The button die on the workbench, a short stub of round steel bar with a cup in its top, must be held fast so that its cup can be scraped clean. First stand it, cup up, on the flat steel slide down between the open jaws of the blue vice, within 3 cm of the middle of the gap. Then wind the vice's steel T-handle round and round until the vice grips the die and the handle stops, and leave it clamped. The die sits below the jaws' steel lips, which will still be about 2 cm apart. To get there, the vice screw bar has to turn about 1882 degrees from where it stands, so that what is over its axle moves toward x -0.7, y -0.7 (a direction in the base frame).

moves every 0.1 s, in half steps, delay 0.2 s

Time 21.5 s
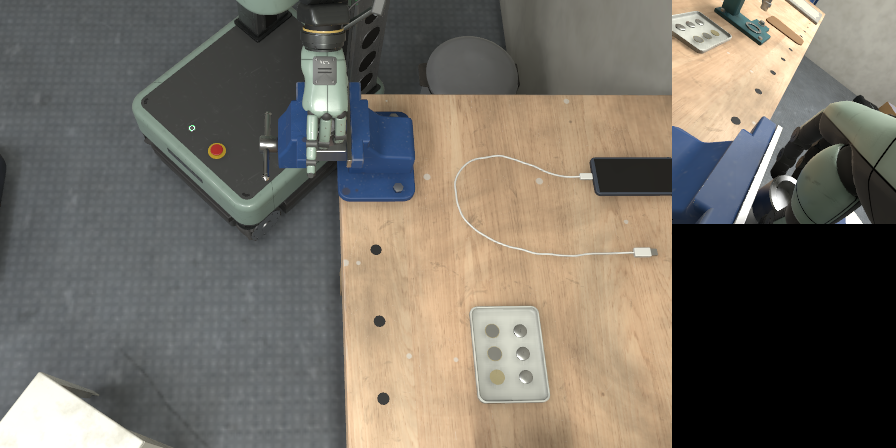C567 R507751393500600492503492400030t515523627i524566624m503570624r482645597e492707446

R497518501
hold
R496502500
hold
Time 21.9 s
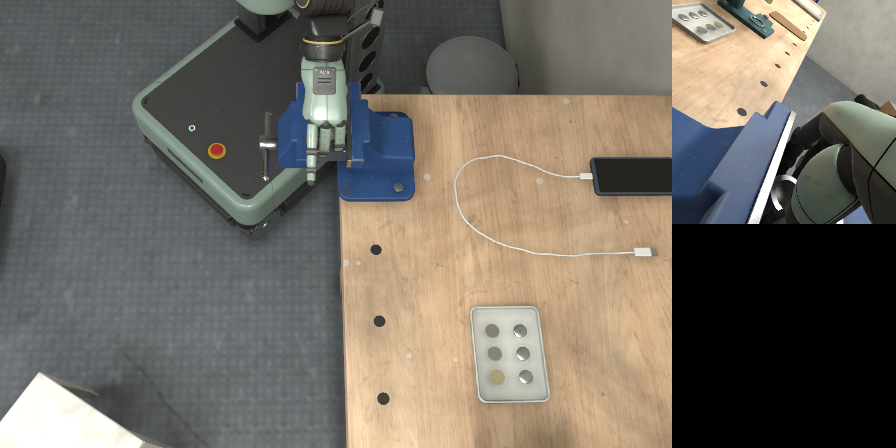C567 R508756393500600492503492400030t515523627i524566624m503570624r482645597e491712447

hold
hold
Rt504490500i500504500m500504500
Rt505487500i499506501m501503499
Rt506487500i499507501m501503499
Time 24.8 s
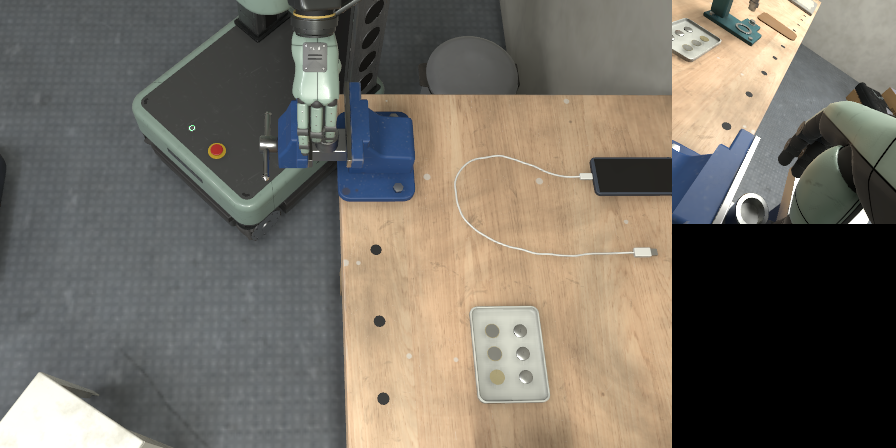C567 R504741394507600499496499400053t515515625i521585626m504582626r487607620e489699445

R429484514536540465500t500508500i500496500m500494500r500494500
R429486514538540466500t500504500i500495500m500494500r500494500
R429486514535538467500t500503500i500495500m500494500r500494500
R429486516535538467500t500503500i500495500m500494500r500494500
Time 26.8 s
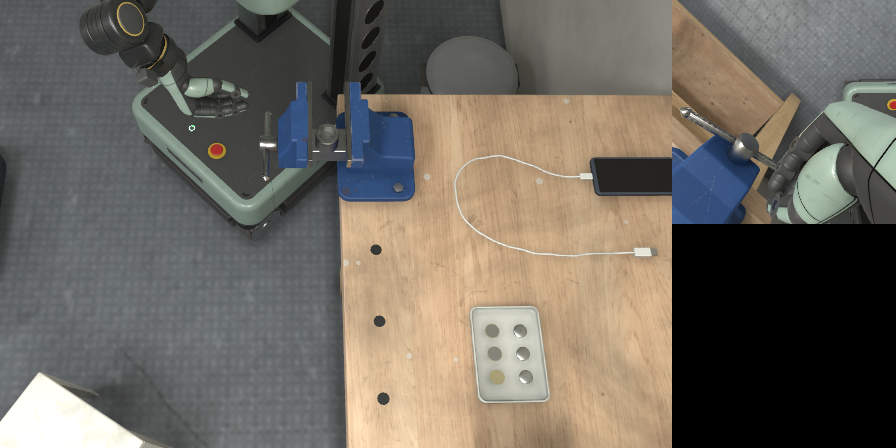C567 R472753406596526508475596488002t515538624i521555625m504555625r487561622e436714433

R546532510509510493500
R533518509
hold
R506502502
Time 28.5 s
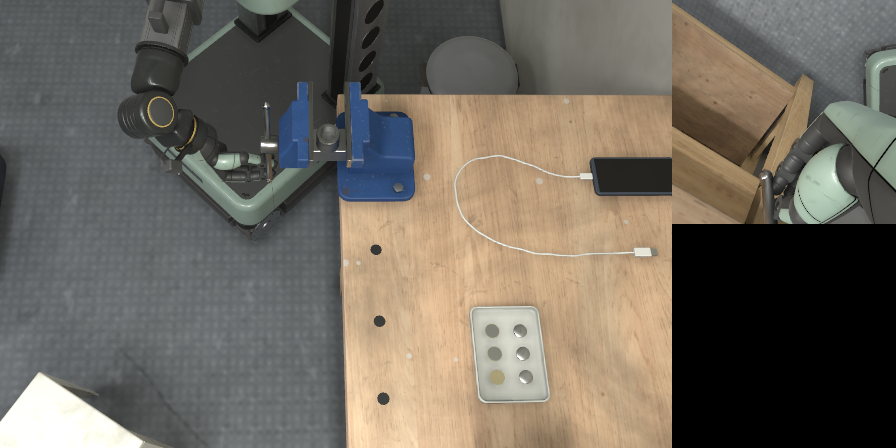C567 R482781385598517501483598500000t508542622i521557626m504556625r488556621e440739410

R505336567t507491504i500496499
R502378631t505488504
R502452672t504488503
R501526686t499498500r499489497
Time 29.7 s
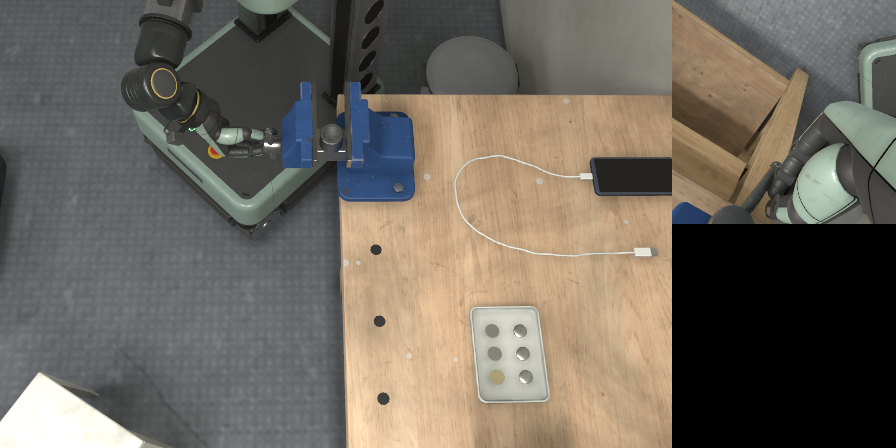C567 R483783395599517501483599500002t515537625i520551624m504557626r488555622e442743419

R507334440t508496502i500499500m500499500
R506320518t508492503i500496499
R503354598t506490503
R500406652t505487503
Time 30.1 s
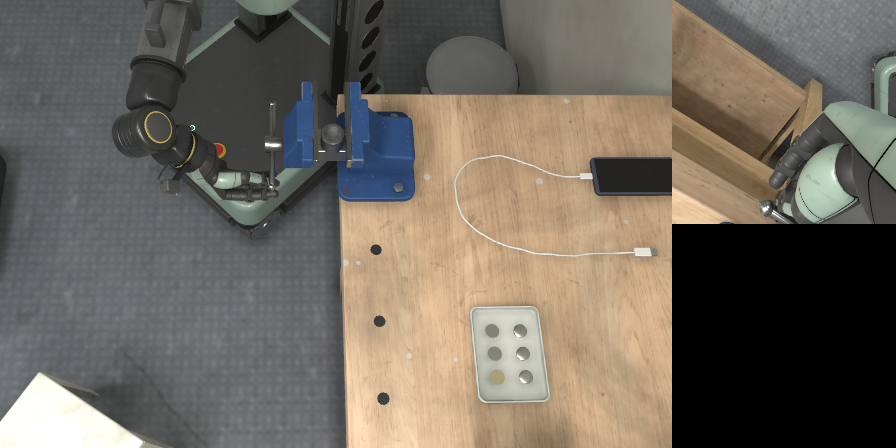C567 R484766377598518500482598500000t513546622i521558626m504556626r488556622e442726407

R499488679t500494502r500490497
R500560678t498500500r498487496
R500628619t497503500r499495498
R503666545t498503499
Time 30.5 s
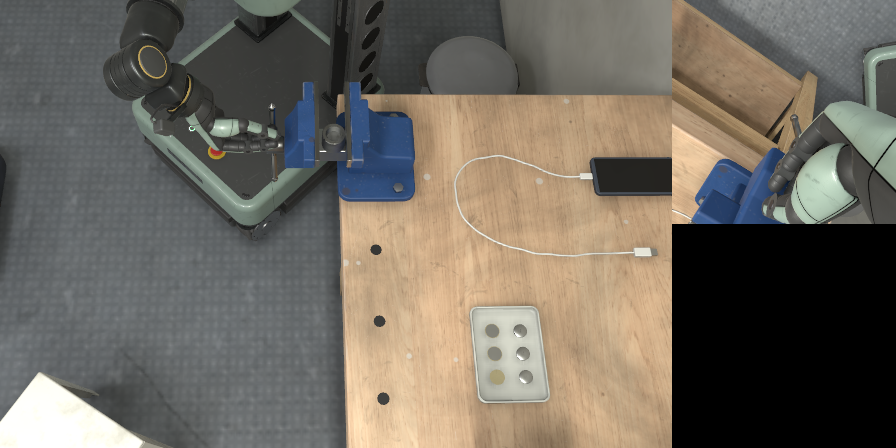C567 R484753394598518500482598499005t518535625i521556625m504556626r489557622e442718423

R510662461m500507503r500502501
R512634392i500506502m500508503r500503501
R513568343i500511504r500503501
R511496323i501512504m499500500
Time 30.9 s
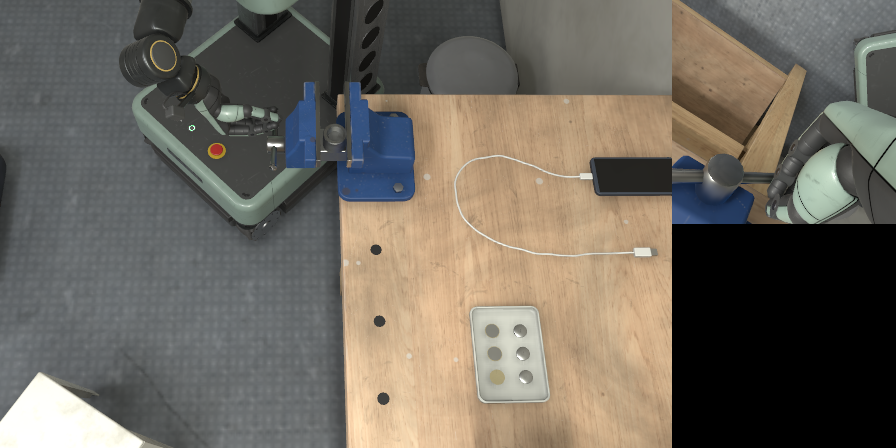C567 R484777405599517500483599500000t515536625i520546622m504555625r488553621e442740430

R508414350i501510503m500499500
R507354395t507500501i501503501
R505324476t509495502i500498499
R504328554t508491503i500496499
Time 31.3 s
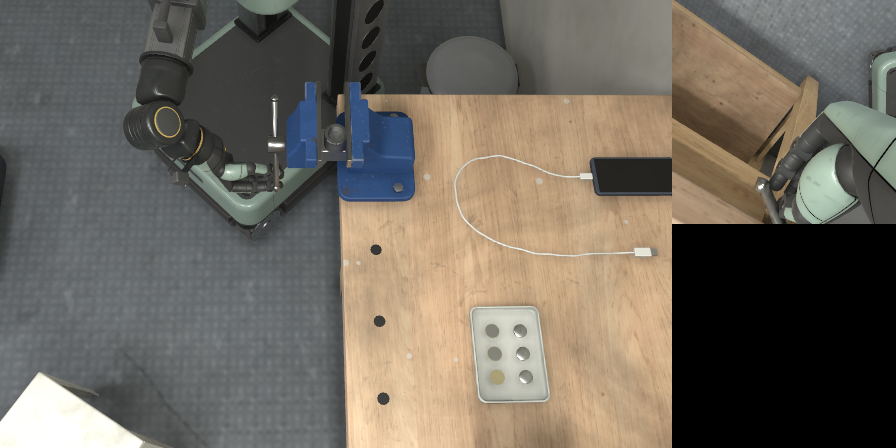C567 R485779383598517500483598500000t508543622i521559626m504556626r488555621e443740411

R502378626t505489503
R501440669t504487504
R499522681t499498501r499489497
R501592660t497502500r498490497
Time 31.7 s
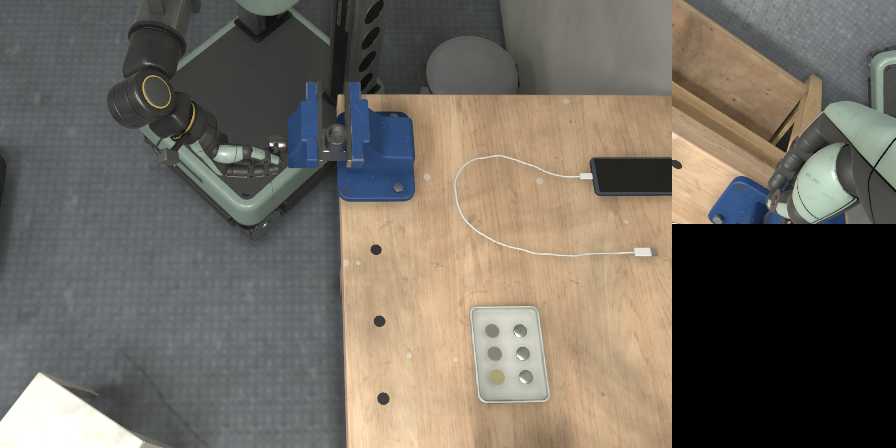C567 R485754386598518499482598499004t518537625i521556626m504556626r489566624e443718419

R502648583
R507670509t498502499
R510652428m499508503r499502501
R512610366i500508503m499507503r500503501
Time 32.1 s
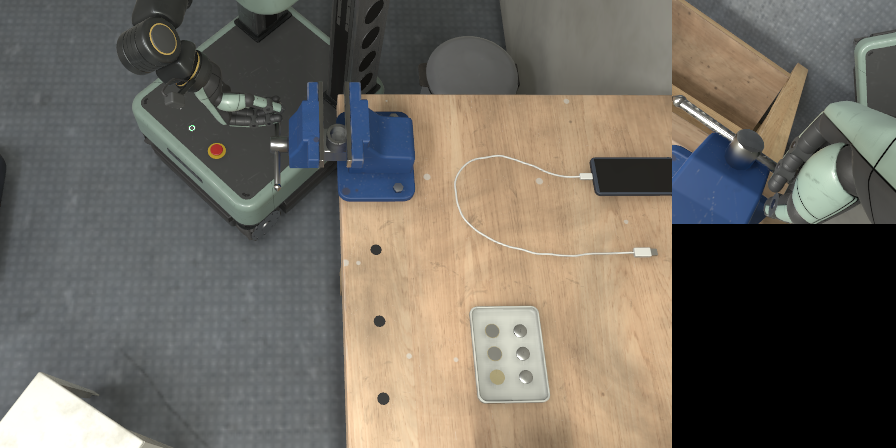C567 R485767408599517500483599500000t516537625i521550624m505549622r488553620e443732436

R510534329i500511504m500502501r500503501
R509458326i501510503m500499500
R507384369i501509503
R507336425t509497502i501500500
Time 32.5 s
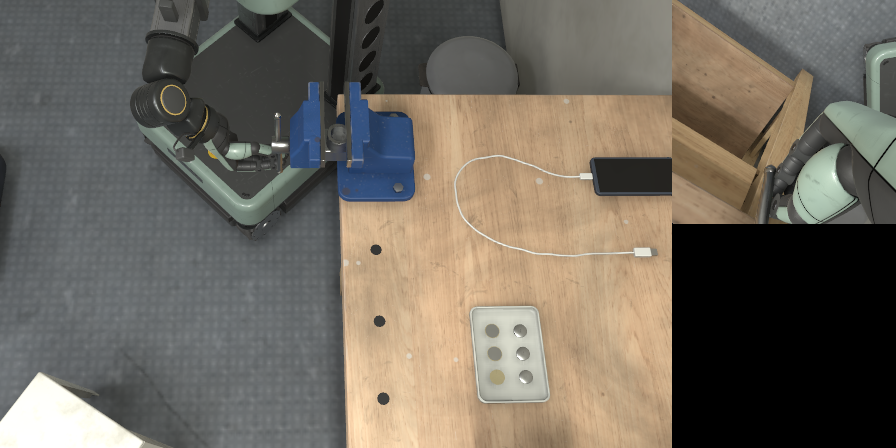C567 R487783393599517501483599500002t513537624i520551624m504557626r488555621e444743421

R505324513t509493503i500497499
R503344588t507490503
R500406647t505488503i499498499
R500474682t501494502r500491498
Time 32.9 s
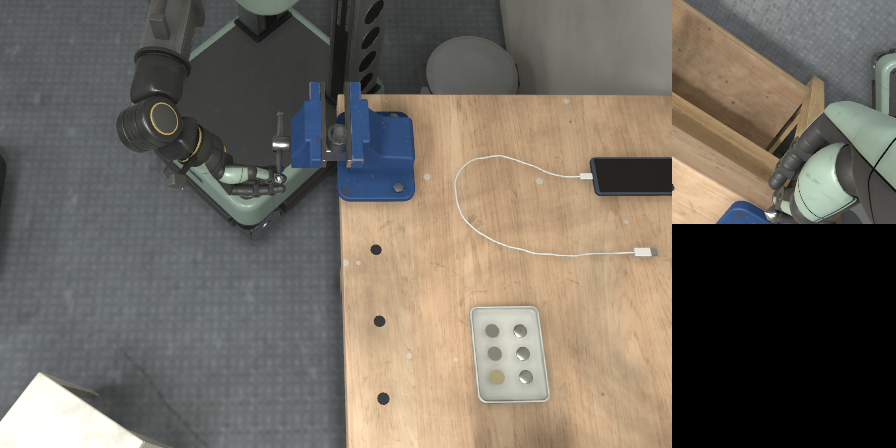C567 R487763378598518500482598500000t514547622i522557626m504556626r488556621e444726406

R499556675t497500500i500499500r498488497
R502620631t497502499r499495498
R503662545r499499500
R510668472t499501500m500506503r499501500
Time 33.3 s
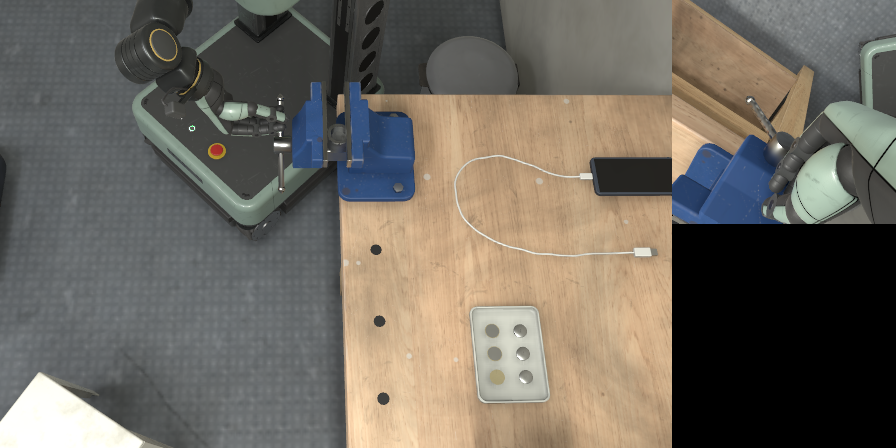C567 R486758404598518500482598499002t517536625i521555625m504552624r488553621e444724435

R510634396i500505501m499509504r500503501
R512582345i501511503
R510500324i501512504m500501500
R508424339i501510503m500499499
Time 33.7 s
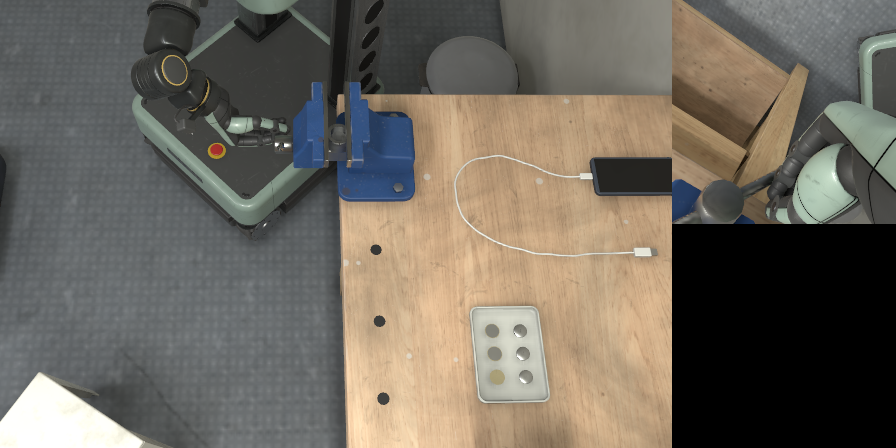C567 R487779403599517500483599500001t515536625i520547623m504555626r487554621e445739431

R506358392i500504501m500498499
R505322461t509495502i500498500
R504330547t508492503i500496500
R501366617t506490503i500497499
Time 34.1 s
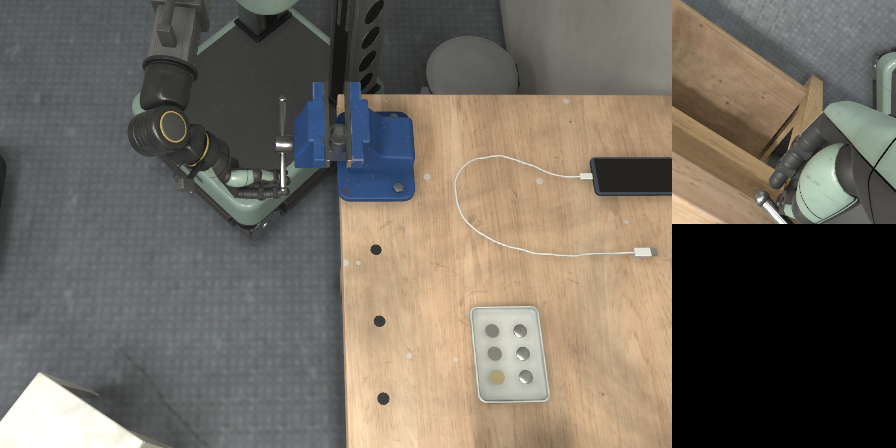C567 R488774379598518500482598500000t510545622i521559626m504557625r488555621e445736407

R502438663t504488503r500497499
R499510686t499498500r499490497
R500588658t497501499r499489497
R502640600t497503499r499498499
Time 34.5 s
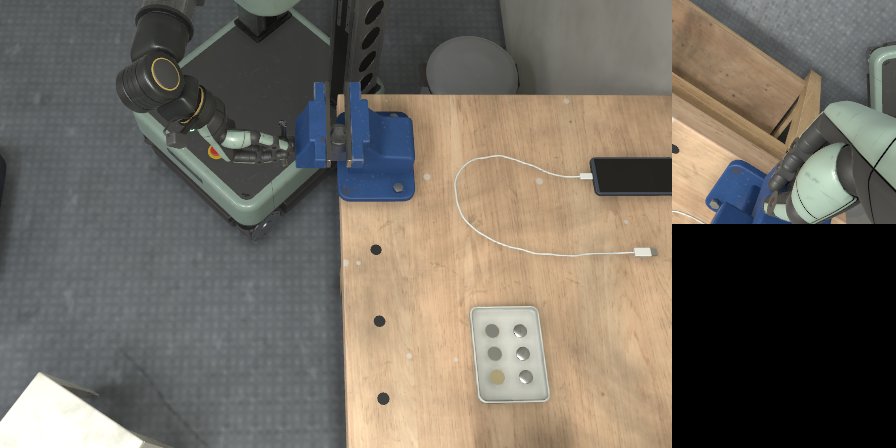C567 R488753389598518499482598499004t519536625i521555625m504555625r489563624e446718419

R506648528m500504502r499500500
R508628480t499501500m500508504r499502501
R506584464m500508504r500503501
Ri500507503m500502501
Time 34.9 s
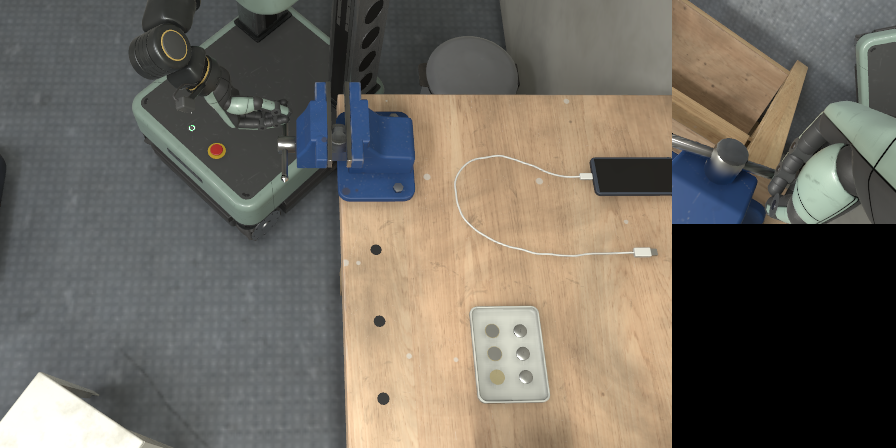C567 R488769409599517500483599500000t516538624i521550623m504550623r488553620e446731437

R499516487i500507503m500499500
hold
Ri501504501m500499499
hold
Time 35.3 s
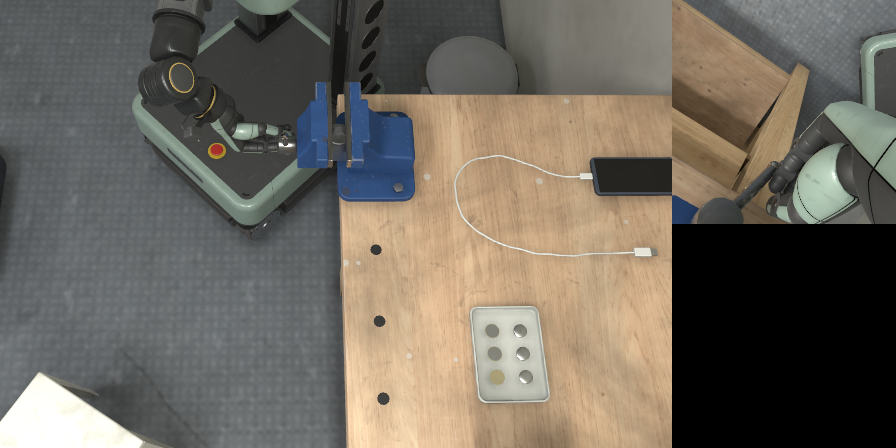C567 R489780404599517500483599500002t515538624i521555625m504557626r488556621e446740432

R499502497
R499504493
R500506489
R499508487i500505501
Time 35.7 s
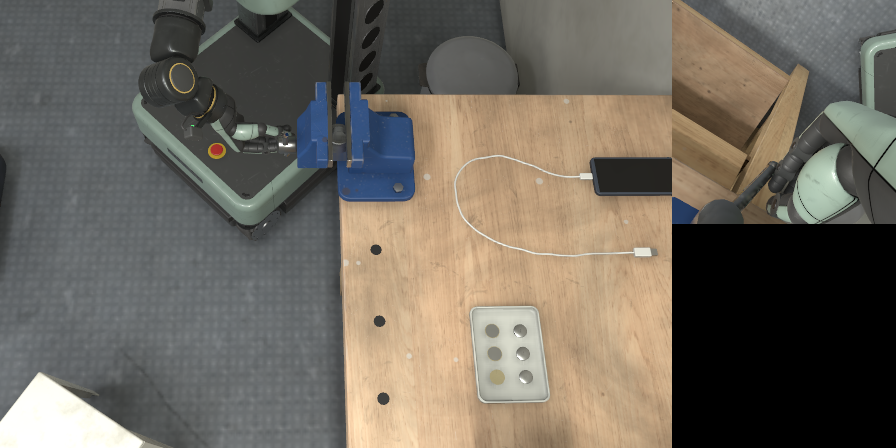C567 R489780404598517500483598500002t515538624i521555625m504555625r488556621e446740432

R499508487
R499508487
R500508485i501507502
R500508485
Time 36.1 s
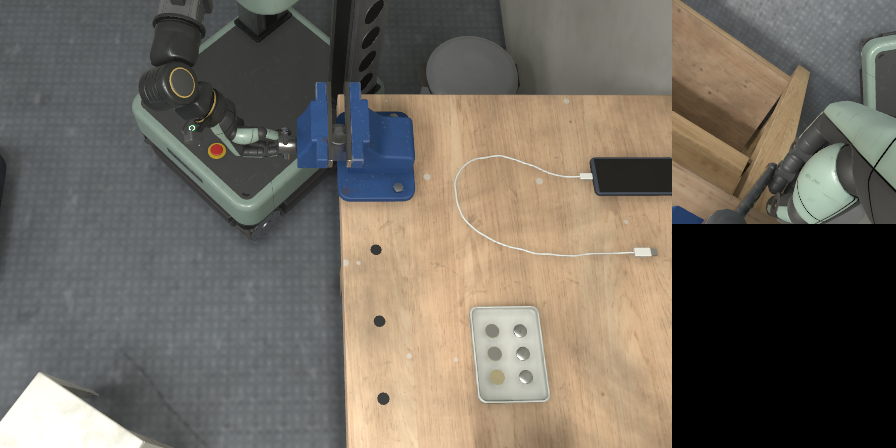C567 R489781402598517500483598500001t515538624i521553624m504555625r488556621e446741430

R501508483i501509503
R501508483i501510503
R501508481i501511504
R499510480i502513504
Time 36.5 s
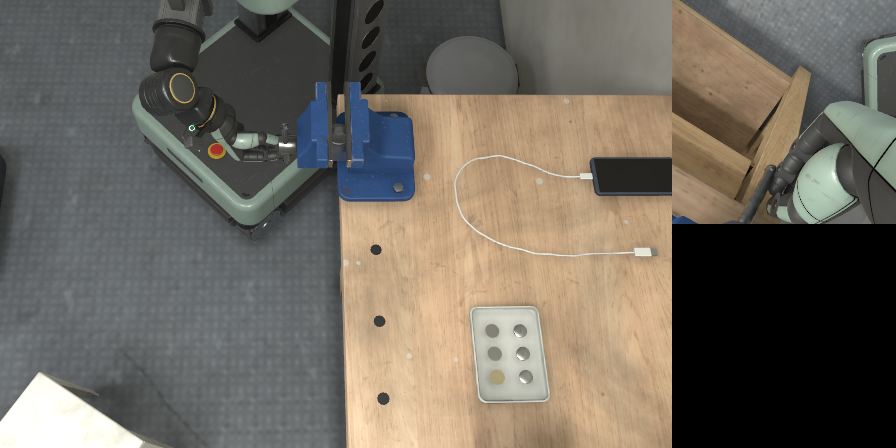C567 R489782401598517500483598500000t515538624i521551624m504555625r488556621e446742429

R500510478i502514504
R501510477i503516504
R501508472i503517504
R501508470i503520505
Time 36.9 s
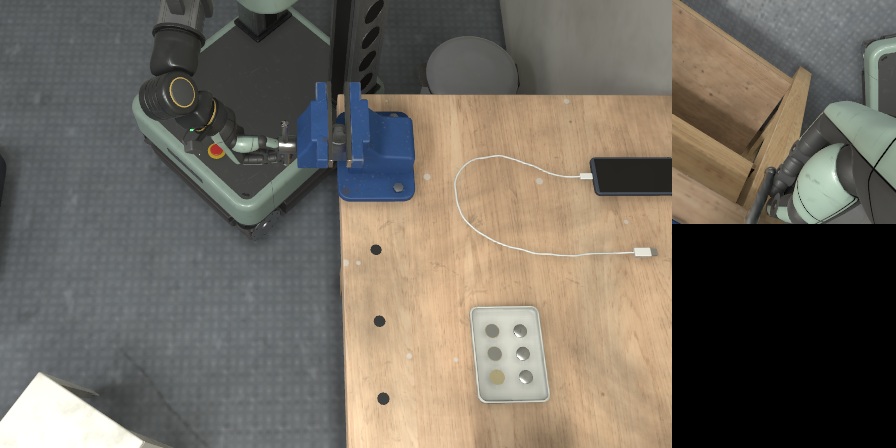C567 R489783400598517500483598500000t515537625i520549624m504555625r488556621e446742427

R501502498i504522505
Ri504523506
Ri504524506
Ri504524506
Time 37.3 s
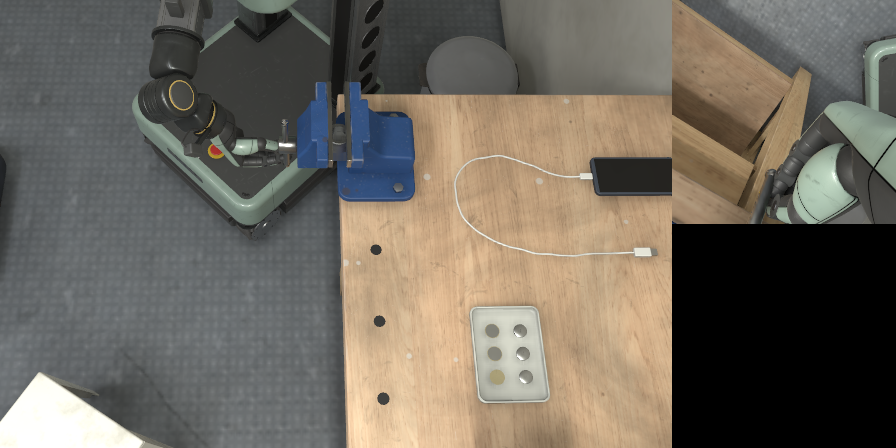C567 R489783399598517500483598500000t515537625i521549623m504555625r488556621e446742427

Ri503525505
Ri503525505
R493506501t500497500i503529504m500503500r500503500
R471500512t500494500i503534503m500507500r500507500
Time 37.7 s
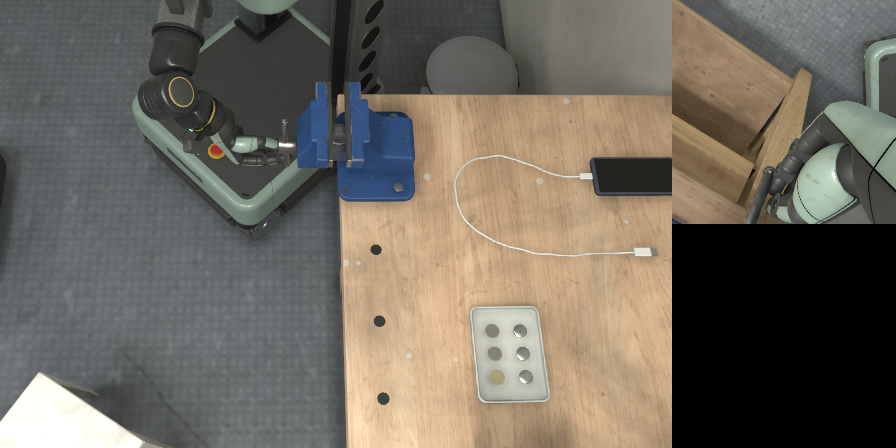C567 R489783399598517500483598500000t515538624i521551624m504555625r488556621e446742427

R445490518t500491500i503539501m500509500r500510500
R418472514t500489500i499513498m500511500r500511500
R407460509t500489500i497494498m500511500r500511500
R412456503t500488500m500511500r500511500
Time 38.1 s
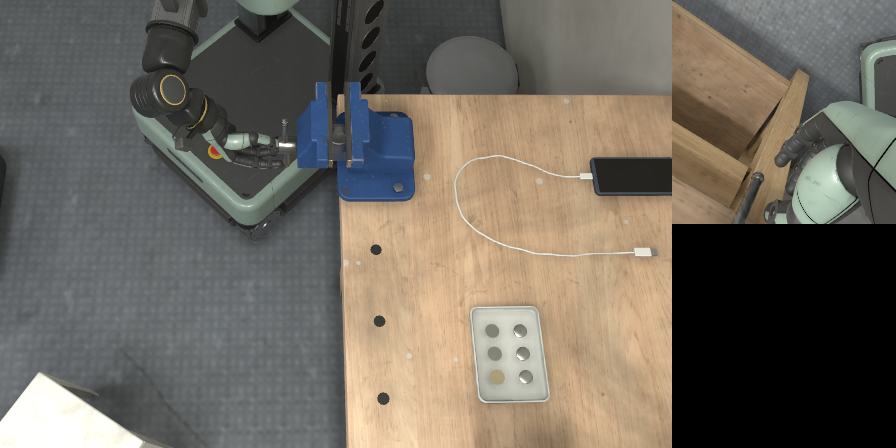C567 R482782401598517500483598500032t515529624i524587626m504565625r488566621e441741429

R433460500t500488500i499496500m500511500r500511500
Rt500488500i500504500m500511500r500511500
R481486499t500489500i500508500m500511500r500511500
Rt500491500i500508500m500509500r500509500
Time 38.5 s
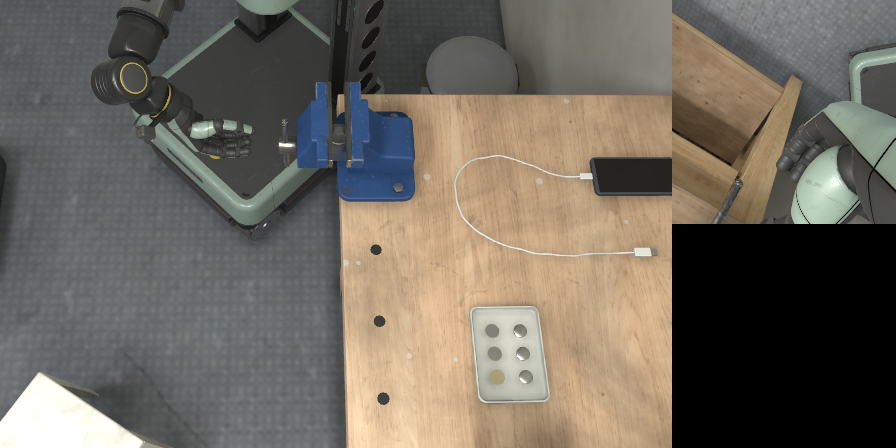C567 R471776402598518500482598500047t515517624i521579626m504578625r488578621e433737429

hold
hold
hold
hold
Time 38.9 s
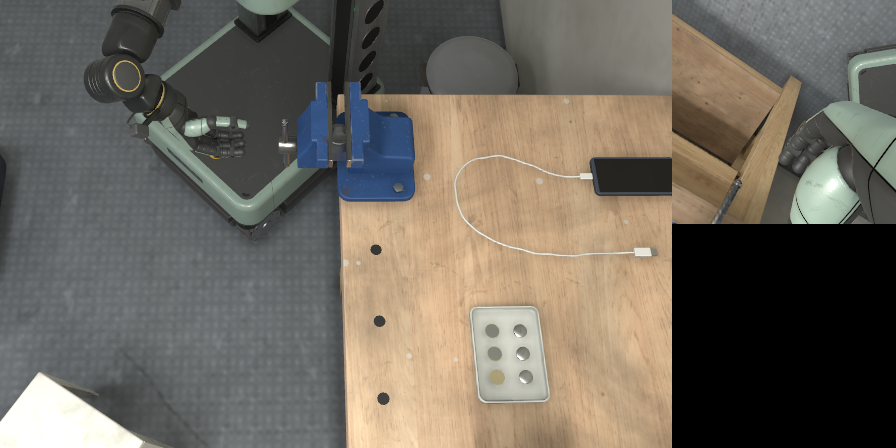C567 R470775402598517500483598500066t515506625i521587626m504588625r488588621e431736429

hold
hold
hold
hold
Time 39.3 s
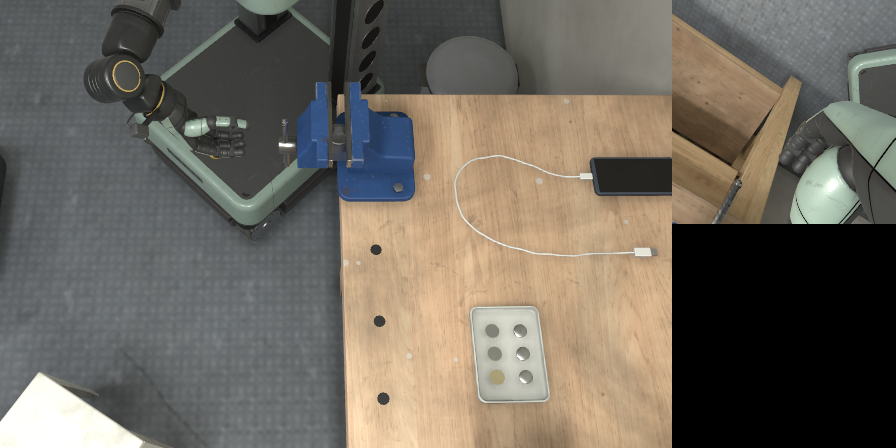C567 R470775402598517500483598500067t515506625i521588626m504588625r488589621e431736429

hold
hold
hold
hold
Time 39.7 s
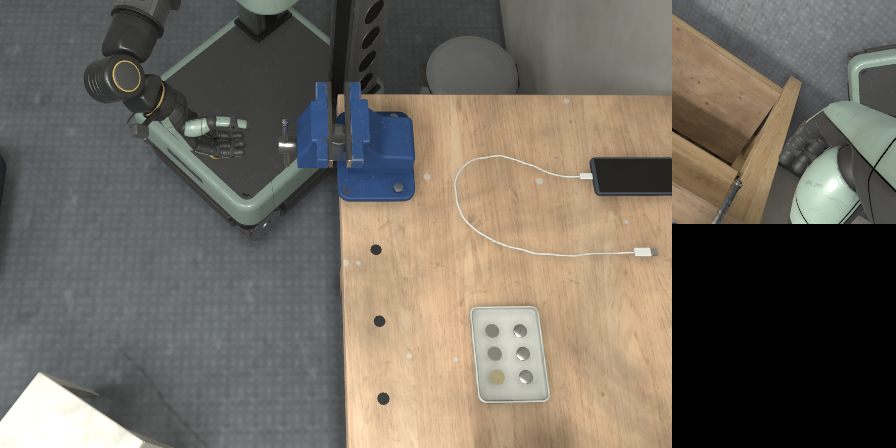C567 R470775402598517500483598500067t515506625i521588626m504588625r488589621e431736429

done
